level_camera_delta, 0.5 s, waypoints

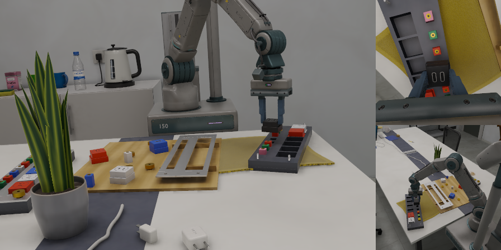R 232 257 1138, 0 100 0, -87 0 50, 41. Base. Camera 355, -2 22 98, 100 7 0

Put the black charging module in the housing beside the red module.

R570510520500485500490 B500500500
